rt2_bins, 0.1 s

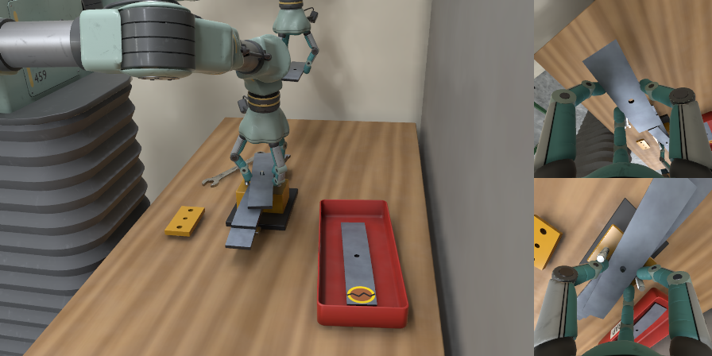R 475 79 924, -6 11 -99, 98 18 -4, 44, tips 0 -32 147, 17 22 143, -19 23 143. L 465 480 1039, 0 1 -100, 100 0 0, 49, tips 0 34 148, 27 -20 145, -22 -20 145. Base. Camera 698 -824 1368, -21 87 -44, 98 21 -4

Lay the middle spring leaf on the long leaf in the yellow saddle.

0 128 128 127 128 128 128 204 128 128 128 128 128 128 128 128 128 128 128 128 128 128 128 194 128 128 128 128 128 128 128 128 128 128 128 128
